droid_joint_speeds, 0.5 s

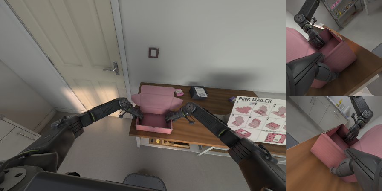R joints 42 34 -59 70 91 -63 -75, 506 -150 881, 1 1 -100, -2 100 1, 11, tips 13 38 103, 17 61 105, 3 62 105, -10 62 102, -23 71 92. L joints 45 33 -67 74 90 -56 -65, 498 104 880, 0 0 -100, -3 100 0, 12, tips 13 -37 104, 18 -60 105, 3 -63 104, -11 -62 102, -24 -66 91. Torso joints 868. Base. Head 7 46. Camera 133 10 1539, 68 9 -73, 13 -99 0

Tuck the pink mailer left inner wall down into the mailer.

[0.00, 0.00, 0.00, 0.00, 0.00, 0.00, 0.00, 0.38, 0.000, -0.051, 0.003, 0.000, 0.024, 0.000, 0.000, 0.023, 0.000, 0.000, 0.023, 0.000, 0.000, 0.034, -0.015, 0.00, 0.00, 0.00, 0.00, 0.00, 0.00, 0.00, 0.37, 0.000, 0.049, 0.002, 0.000, -0.025, 0.002, 0.000, -0.023, 0.002, 0.000, -0.022, 0.000, 0.001, -0.029, -0.005, 0.000, 0.000, 0.000, 0.000, 0.00, 0.00]
